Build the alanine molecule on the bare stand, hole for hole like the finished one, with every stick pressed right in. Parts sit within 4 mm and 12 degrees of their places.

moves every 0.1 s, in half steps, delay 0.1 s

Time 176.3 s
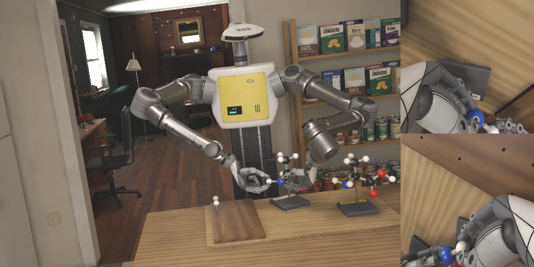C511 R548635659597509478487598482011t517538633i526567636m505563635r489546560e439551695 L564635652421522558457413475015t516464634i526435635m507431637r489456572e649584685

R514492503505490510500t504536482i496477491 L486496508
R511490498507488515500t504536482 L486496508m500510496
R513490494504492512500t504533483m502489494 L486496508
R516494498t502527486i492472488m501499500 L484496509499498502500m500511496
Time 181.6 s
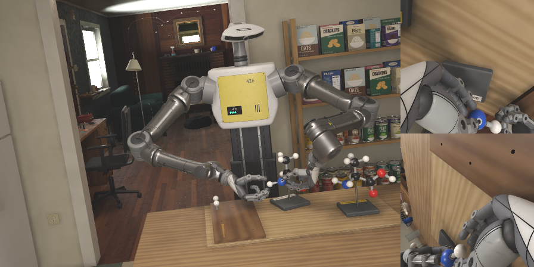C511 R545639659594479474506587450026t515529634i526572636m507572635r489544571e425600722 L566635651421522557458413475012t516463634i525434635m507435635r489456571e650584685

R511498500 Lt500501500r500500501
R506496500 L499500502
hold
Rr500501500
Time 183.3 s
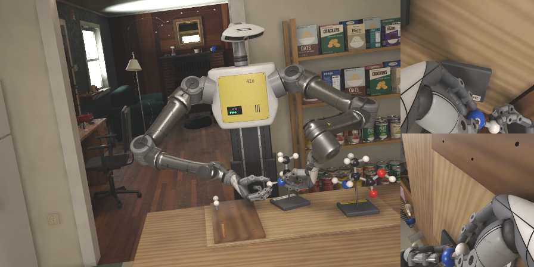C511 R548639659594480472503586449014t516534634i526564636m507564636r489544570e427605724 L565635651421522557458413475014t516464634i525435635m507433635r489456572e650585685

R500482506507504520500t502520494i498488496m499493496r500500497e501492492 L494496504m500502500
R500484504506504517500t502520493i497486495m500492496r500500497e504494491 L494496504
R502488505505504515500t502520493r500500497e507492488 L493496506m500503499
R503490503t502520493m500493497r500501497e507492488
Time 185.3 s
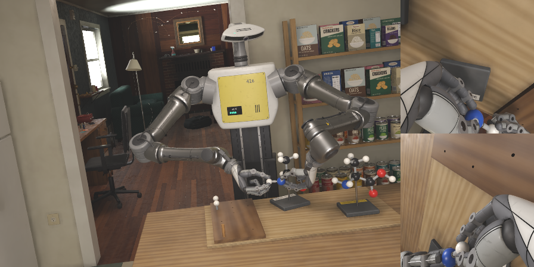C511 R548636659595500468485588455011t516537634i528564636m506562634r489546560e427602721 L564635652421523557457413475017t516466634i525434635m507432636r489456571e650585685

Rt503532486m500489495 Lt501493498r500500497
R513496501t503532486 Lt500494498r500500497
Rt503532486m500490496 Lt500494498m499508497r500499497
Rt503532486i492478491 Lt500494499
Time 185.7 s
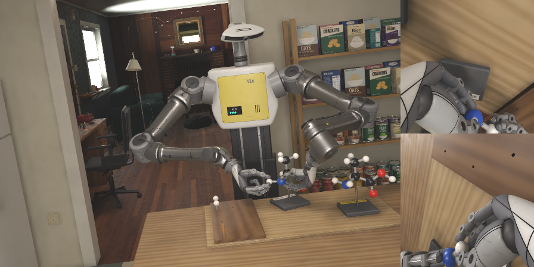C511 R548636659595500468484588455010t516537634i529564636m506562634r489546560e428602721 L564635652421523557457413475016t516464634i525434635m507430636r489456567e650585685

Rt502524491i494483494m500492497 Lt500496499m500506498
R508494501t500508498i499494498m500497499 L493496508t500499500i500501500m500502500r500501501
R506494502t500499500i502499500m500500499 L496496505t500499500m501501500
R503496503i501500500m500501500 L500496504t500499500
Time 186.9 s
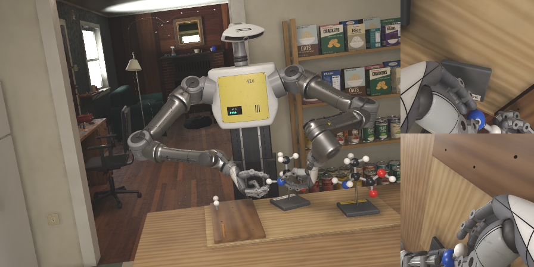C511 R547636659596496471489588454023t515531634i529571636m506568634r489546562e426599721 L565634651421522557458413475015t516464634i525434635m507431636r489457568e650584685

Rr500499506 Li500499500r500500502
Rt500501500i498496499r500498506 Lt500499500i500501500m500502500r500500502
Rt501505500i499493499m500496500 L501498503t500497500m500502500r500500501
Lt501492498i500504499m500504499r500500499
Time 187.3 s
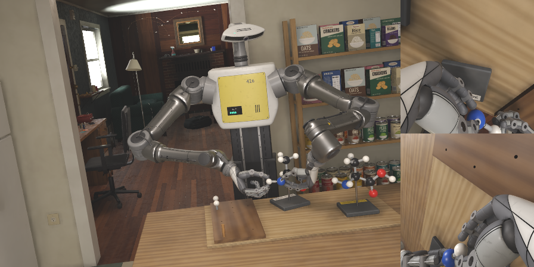C511 R547636659596496471489588454020t516532634i526568636m506568635r489544570e426599721 L565634651421522557458413475016t516465634i525434635m507433635r489457571e650584685

Ri500495500m500496501 L501498503t500501500i500501500m500501500r500500501
Rt500499500i500501500m500496501 Lt500502500
Rm500496501 Lt499503501r500500501
Rm500494500
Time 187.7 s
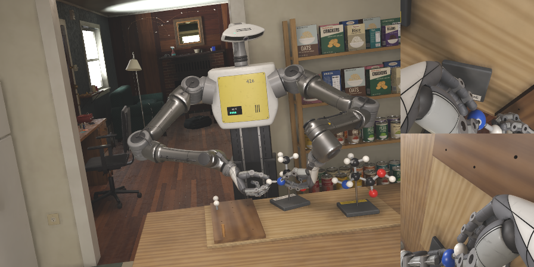C511 R547636659596496471489588454015t516533635i526566636m506563636r489543571e426599721 L566634651421522557458413475013t516464634i525435635m507435635r489457572e650584685

Rt501507498i499496499m500499498
Rt501512497i499493499m500498498r500500497
Rt501512497i499494499
Rt501511497i499494498m500497498r500500497
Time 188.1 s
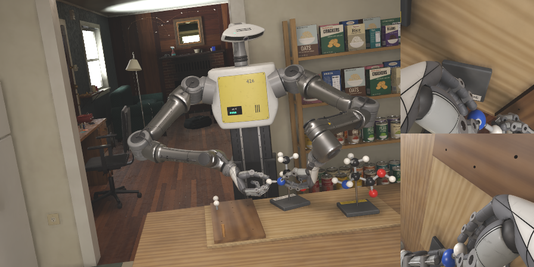C511 R547636659596496471489588454012t516535634i526565636m506562635r489543570e426599721 L566634651421522557458413475013t516464634i525435635m507435635r489457572e650584685

Rt501511497i498492497m500496498r500500497
Rt501512497r500500497
Rt501512497r500500497 L497498503
Rt501512497r500501497
Rt501511497r500501497 L497498503
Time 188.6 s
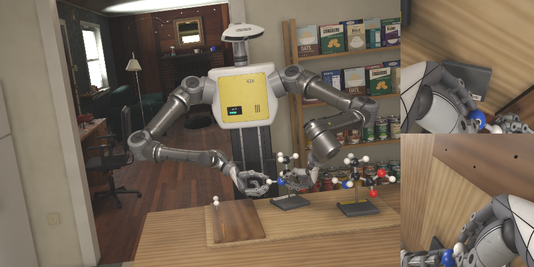C511 R547636659596496471489588454011t516536634i526565636m507562635r489543565e426599721 L565634651421522557458413475013t516464634i525435635m507434635r489457572e650584685

R501498503t501511496r500501497 L495498502
R503498503t501511496 L494498504m500501500
R504498501t501512496i499491497r500501498 L494498504
R506498502t501514496m500495498 L492498505
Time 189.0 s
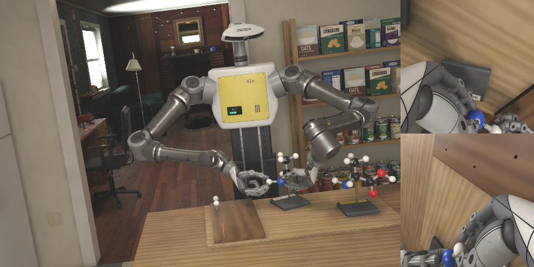C511 R547636659596497471489588454011t516536634i526565636m507561635r489545562e426599721 L565634651421522557458413475014t516464634i525435635m507433636r489457572e650584685

R506498502t501516495i498490497m500494498r500502499 Lm500503499
R506498502t501517495
Rt501517495 L494496504t500499500
Rt501516495i498489496 Lm499505498
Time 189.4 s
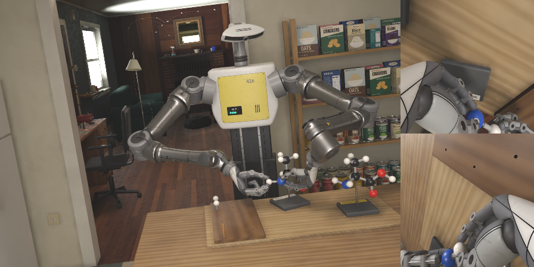C511 R547636659596497471489588454011t516536634i526565636m507561635r489547560e426599721 L565635651421522557457413475015t516465634i525435635m507432636r489457572e650584685

Rt501516495 Lm499506498
Rt501519493i498487495m499492496
R507496503500502500500t502527489i497484494m499489494 Lm500507498
R507494505t502528489i497483494 L493496506m500508498
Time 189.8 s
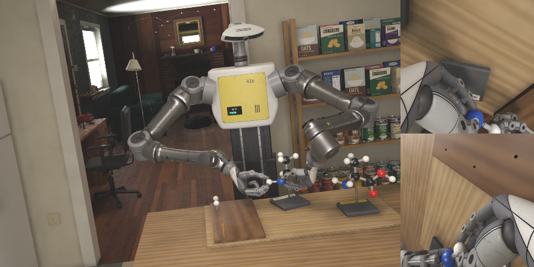C511 R547636659596497471489588454010t516537634i526565635m506560635r489547560e426599721 L564634651421522557457413475015t516465634i525435635m506432636r489457572e650584685

R509494505499504502500t502527489 Lm500508497
R509496505t502526489i496482493 L492498505t500498500m500508497
R511496504500502500500t502525490 L489498506m500509497
R512496502500502500500t501524490i495480492m500493497 Lm500509497
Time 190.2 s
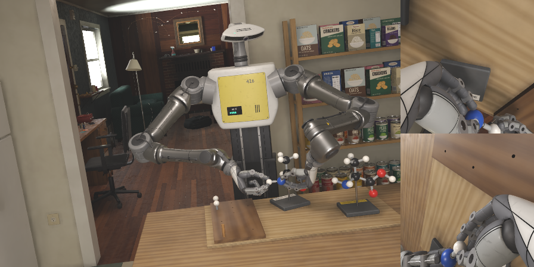C511 R547636659595498469487588454007t517539633i527567636m506558633r489547560e426602722 L564634651421522557457413475016t516466635i525435635m506433636r489457572e650584685

R514496503t501524490i495478491 L488498508
R515496501t501524490 L486498508t501496499
Rt501524490m500495497 Li501499500m500510496
Rt501524490
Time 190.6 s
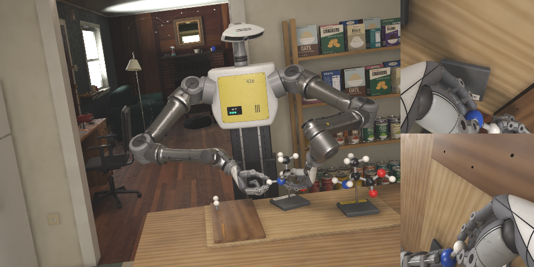C511 R547636659595498468486588454007t517540633i527567636m506557633r489547560e427603723 L564634651421523557457413475016t516466635i525435635m507432636r489457572e650584685

Rt501523490 Lm500511496
Rt501523491m500495498 Lt501495499m500512496
Rt500518494i496483494m500496499 Li499501500
R509496504t500506498i499494498m500499499 L491496507m500512495
R507494503t500499500i500501500m500501500 L494496504t501494499m500513495
R505496504 L499496504
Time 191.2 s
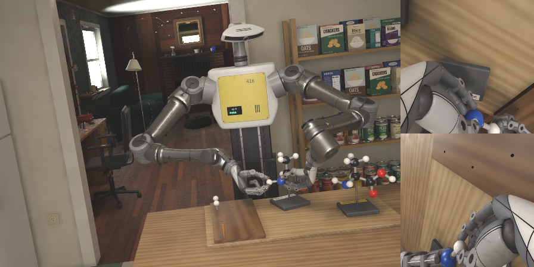C511 R547636659595498468486588454007t517539633i527568636m506557633r489547560e427603723 L564634651421522557457413475016t516466635i526434636m507432636r489457572e649584685

R501496503t500499500m500501500 L501498503m499514495
R497498503t500499500i499500500m500502500 L504498501t501493498m498514494
R493498502499496497500t500497500i500502500m500504500 L504496501
R489502500498492495500t499494500i499504499m500511501r500499503 L503496503
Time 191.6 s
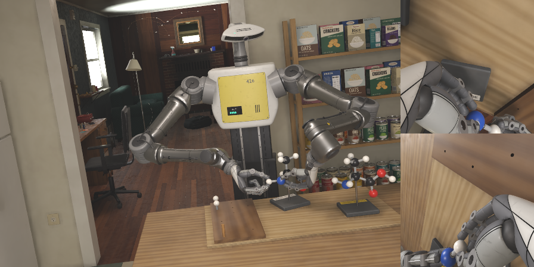C511 R547636660595498468487588454011t516537633i527570636m506558633r489547560e427603723 L565634651421522557458413475014t516465635i525435635m507436636r489457572e650584685

R485504499498490493500t499493501i499503499m501513502r500499506 Lm500504497
R484504496497488492500t499496501i499500499m501508502 Lt500501500m501492503
R484504496497488492500i500498500r500499506 Lt499503501m501489505
R489502496498492495500i500498500r500498505 Lt499504501
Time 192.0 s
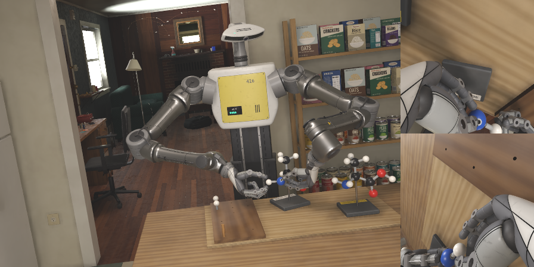C511 R545636659596493475494587452025t515531634i526573635m506571635r489546565e424596720 L565634651421522557458413475004t517459633i525435635m506445631r489457572e650584685

R492500499499496497500 Lm500495502
Rr500499502 Lm500497501
Lm500499500
Ri500499500r500500501 L499498502t500501500
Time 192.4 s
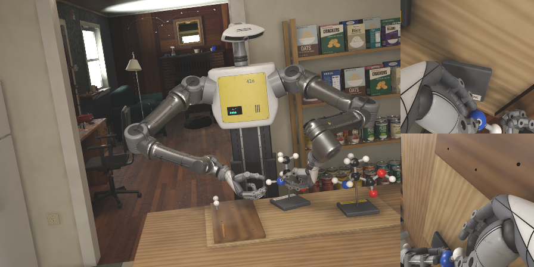C511 R543637658597490478498587451024t515531634i526571636m507571635r489544570e423590717 L565634651421522557458413475012t516463634i525435635m507435635r489457572e650584685

hold
hold
hold
R502496505501502503500t500503500i500496500m500497500
R503494510502504507500t501504500i500495500m500495500
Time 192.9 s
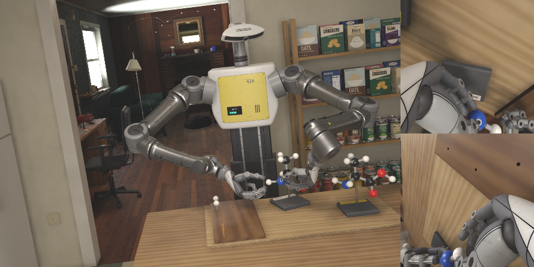C511 R543637658597490478498587451024t515531634i526570635m507571635r489544571e423590717 L565634651421522557458413475013t516464634i525435635m507435635r489457572e650584685

R502492511503504510500i500494500
R501494509503506510500t501504500i500494500m500495500
R502494505503506510500i500495500m500495500
R500496504502504507500t500503500m500495500
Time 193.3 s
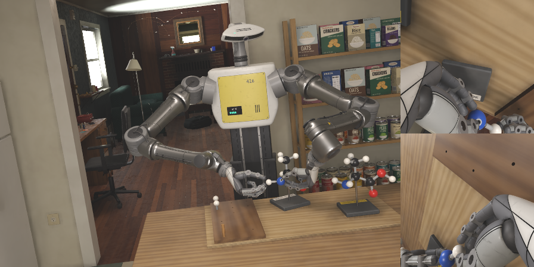C511 R544636660597497475490588453012t516536634i526563636m507565635r489544571e423594720 L565634651421522557458413475013t516464634i525435635m507435635r489457572e650584685

R501496503t500503500
R504500501t500501500m501500500 L497498503
Rt500506499i499496499m500497499r500500499
R504498501t501508497i499494498m500496498r500500497
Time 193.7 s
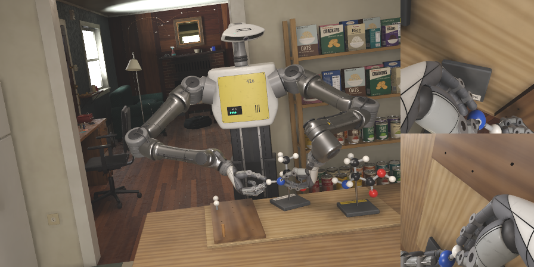C511 R544636660596500474488588454007t517538634i526561636m507561635r489544571e423595720 L565634651421522557458413475013t516464634i525435635m507435635r489457572e650584685

R506494502t500507498i499496499 L497498503
R508492501t500503499i499497499r500500497 L496498505
R508492501m500499500r500500497 L494498504
Rr500501497
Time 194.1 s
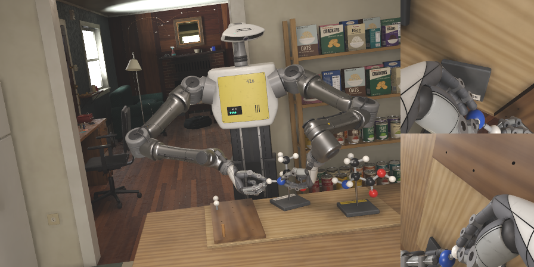C511 R545635659596500473487588454000t517543633i525558635m507557633r489544568e424595720 L565634651421522557458413475014t516464634i525435635m507433635r489457572e650584685

R510494502t500502500 L494498504m500502500
Rt500502499 L492498505m500503500
Rt500502499 Lt500500501
Rt500502499r500500499 Lm500505499
